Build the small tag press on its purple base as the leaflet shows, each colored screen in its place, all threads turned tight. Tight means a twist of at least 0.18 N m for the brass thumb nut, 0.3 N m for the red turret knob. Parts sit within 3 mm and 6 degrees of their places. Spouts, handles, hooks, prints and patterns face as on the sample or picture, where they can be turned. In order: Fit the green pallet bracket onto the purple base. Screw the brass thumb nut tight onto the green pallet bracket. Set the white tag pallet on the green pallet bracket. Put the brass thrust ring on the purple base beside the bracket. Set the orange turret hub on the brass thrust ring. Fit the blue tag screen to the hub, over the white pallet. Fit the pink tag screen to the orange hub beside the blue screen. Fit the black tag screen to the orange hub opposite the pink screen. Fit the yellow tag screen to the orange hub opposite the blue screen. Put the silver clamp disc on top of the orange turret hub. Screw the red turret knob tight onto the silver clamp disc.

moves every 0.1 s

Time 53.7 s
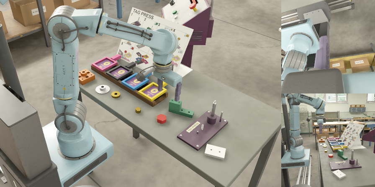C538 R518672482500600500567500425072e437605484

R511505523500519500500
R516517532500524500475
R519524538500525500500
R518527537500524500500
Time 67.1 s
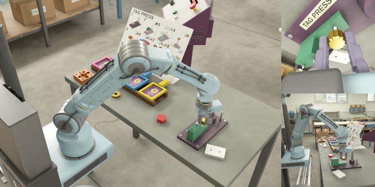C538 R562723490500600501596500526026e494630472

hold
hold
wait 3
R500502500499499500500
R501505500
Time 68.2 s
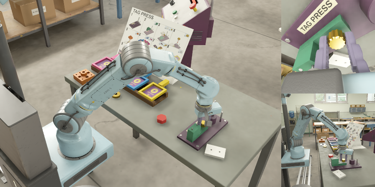C538 R562726490500600500596500527026e495632472

R500502502500523500500
R500500505500543500500
R501500506500553500500
R502500506500554500500e501499517
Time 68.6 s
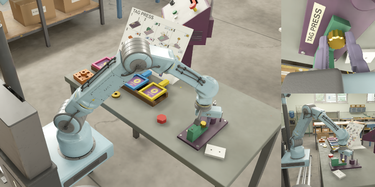C538 R562727492500600500596500472026e495631478

R504500506500555500500e502500517
R505500505500556500500e502501519
R506500504499555500500e502502519
R506500503499556500500
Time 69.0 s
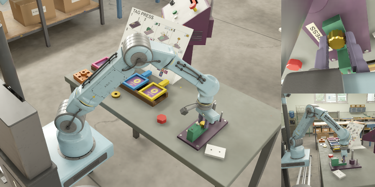C538 R564727494500600500542500409026e496631486

R506500501500555500500
R507500500500557500500
R506500499499555500500
R506500498500555500500
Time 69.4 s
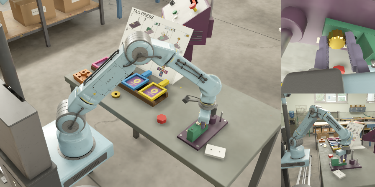C538 R567727493499600500460500408026e497633494

R505500497500556500500
R504500496499555500500
R503500495500556500500
R502500495500553500500
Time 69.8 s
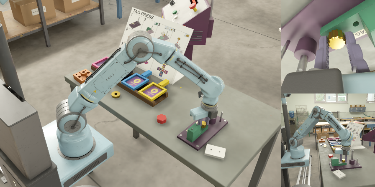C538 R568727491500600500404500471026e498635501

R501500497500534500500
R501500499500512500500
hold
R501500501500500500500
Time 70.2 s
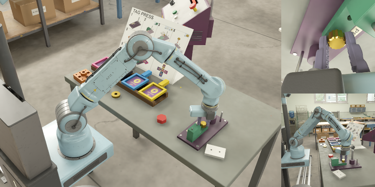C538 R569727490500600500400500501026e498636504

hold
R501500501500499500510
R501500501500499500507
hold
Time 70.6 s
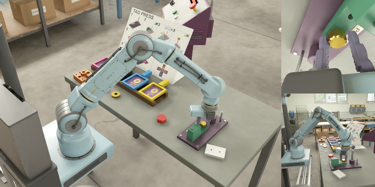C538 R569727491500600500400500501035e499636504

hold
R499501500500497500500
R500500502500479500500
R501500505500457500500
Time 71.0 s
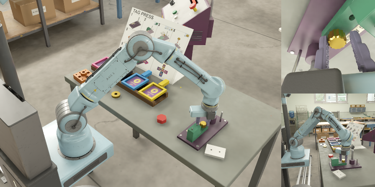C538 R569727491500600500401500488033e498636503

R500500507500446500500
R497500507500444500500
R494499505500443500500
R493499504500444500500
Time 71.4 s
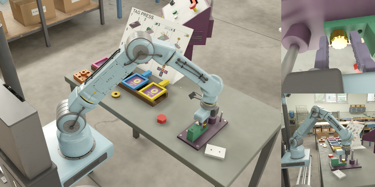C538 R568727494500600500444500417033e498634496

R493500503499445500500
R493500501499444500500
R492499499500444500500
R492499498500445500500
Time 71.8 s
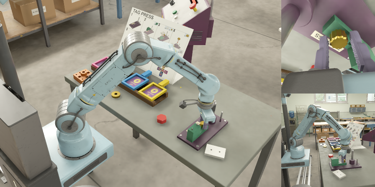C538 R565727495500600499514499401033e496631489

R493500497500444501500e498498477
R495500495500445501500
R495500493500445500500
R496500493500445500500
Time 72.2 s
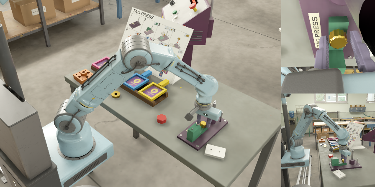C538 R562727493500600499589500455033e495630480

R498499492500445500500
R500500492500448501484
R501500496500465501500
R503501499501488500500
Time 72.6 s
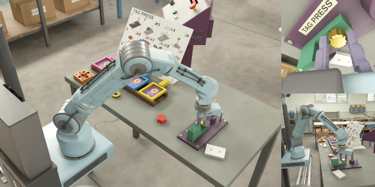C538 R562727490500600499597500525026e495631472

R500501503501516500500
R500501505500540500500
R501501507500553500500
R502500507500557500500
